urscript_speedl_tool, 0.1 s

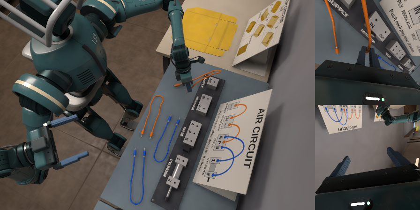R -264 571 182, 91 13 40, -40 -5 91, 110. L 108 869 509, 24 94 -25, 6 -28 -96, 13. Base. Camera 1836, -5 90 44, 100 5 0

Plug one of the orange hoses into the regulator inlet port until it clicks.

speedl(in_tool([0.000, 0.000, 0.000, 0.00, 0.00, 0.00]), a=5) # right
rq_move(0) # right
speedl(in_tool([0.085, 0.029, 0.024, 0.00, 0.96, 0.33]), a=5) # left
rq_move(255) # left
set_base([0.000, 0.000, 0.00])
